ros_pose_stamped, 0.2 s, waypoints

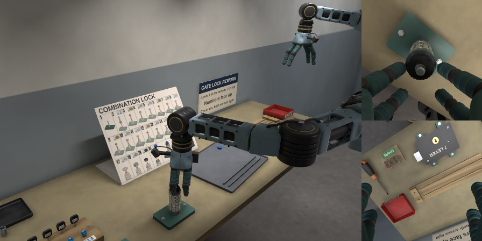R 471 -198 379, 0 0 -100, 44 90 0, 112, tips 19 -66 131, 19 66 131, -19 66 131, -19 -66 131. L 406 611 111, -1 0 -100, 63 -78 0, 35, tips 18 25 131, 19 -26 131, -19 -25 131, -19 25 131. Base. Camera -143 1153 660, 66 -64 -39, -69 -72 2
right_pose: {position: {x: 0.4714, y: -0.1978, z: 0.3786}, orientation: {x: -0.229, y: -0.974, z: 0.002, w: 0.001}}
right_gripper: {position: 0.1117}
right_thumb: {thumb_x: 0.0186, thumb_y: -0.0659, thumb_z: 0.1312}
right_index: {index_x: 0.0186, index_y: 0.0657, index_z: 0.1312}
right_middle: {middle_x: -0.0186, middle_y: 0.0657, middle_z: 0.1312}
right_ring: {ring_x: -0.0186, ring_y: -0.0657, ring_z: 0.1312}
left_pose: {position: {x: 0.4056, y: 0.6112, z: 0.1111}, orientation: {x: -0.943, y: -0.332, z: 0.002, w: 0.001}}
left_gripper: {position: 0.0349}
left_thumb: {thumb_x: 0.0182, thumb_y: 0.0254, thumb_z: 0.1311}
left_index: {index_x: 0.0186, index_y: -0.0258, index_z: 0.1306}
left_middle: {middle_x: -0.0186, middle_y: -0.0249, middle_z: 0.1306}
left_ring: {ring_x: -0.0186, ring_y: 0.0249, ring_z: 0.1306}
base: {forward: 0.0000, left: 0.0000, turn_left: 0.000}

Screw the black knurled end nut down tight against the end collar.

right_pose: {position: {x: 0.4710, y: -0.1978, z: 0.3788}, orientation: {x: -0.229, y: -0.974, z: 0.001, w: 0.001}}
left_pose: {position: {x: 0.4157, y: 0.6049, z: 0.1120}, orientation: {x: -0.773, y: -0.635, z: 0.004, w: 0.000}}
left_thumb: {thumb_x: 0.0182, thumb_y: 0.0253, thumb_z: 0.1312}
left_index: {index_x: 0.0186, index_y: -0.0255, index_z: 0.1306}
left_middle: {middle_x: -0.0186, middle_y: -0.0256, middle_z: 0.1307}
left_ring: {ring_x: -0.0186, ring_y: 0.0247, ring_z: 0.1306}
base: {forward: 0.0000, left: 0.0001, turn_left: 0.000}
